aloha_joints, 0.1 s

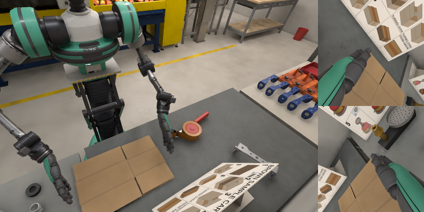R joints 11 57 -34 102 63 -25 101, 509 -197 134, 35 90 -27, 67 -44 -60, 30, tips 55 104 74, 26 143 97, 5 154 102, -17 145 98, -40 122 87. L joints -2 20 -7 106 43 -50 85, 503 133 134, 36 -90 -26, -66 -44 61, 30, tips 55 -104 74, 27 -143 97, 5 -154 102, -18 -145 97, -40 -123 85. Torso joints 409. Base. Camera 877 -98 796, -60 38 -70, 48 87 7
[-0.029, 0.347, -0.119, 1.842, 0.750, -0.868, 1.491, 0.31, 0.055, -0.104, 0.074, 0.027, -0.143, 0.097, 0.005, -0.154, 0.102, -0.018, -0.145, 0.097, -0.040, -0.123, 0.085, 0.199, 0.991, -0.594, 1.772, 1.106, -0.429, 1.754, 0.31, 0.055, 0.104, 0.074, 0.026, 0.143, 0.097, 0.005, 0.154, 0.102, -0.017, 0.145, 0.098, -0.040, 0.122, 0.087, 0.409, 0.000, 0.000, 0.000]

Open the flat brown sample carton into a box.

[-0.033, 0.345, -0.124, 1.815, 0.760, -0.843, 1.468, 0.32, 0.055, -0.103, 0.074, 0.027, -0.143, 0.097, 0.005, -0.154, 0.102, -0.018, -0.145, 0.097, -0.040, -0.123, 0.085, 0.198, 0.972, -0.608, 1.744, 1.111, -0.412, 1.729, 0.31, 0.056, 0.104, 0.074, 0.026, 0.143, 0.097, 0.004, 0.154, 0.102, -0.017, 0.145, 0.098, -0.040, 0.124, 0.084, 0.409, 0.000, 0.000, 0.000]
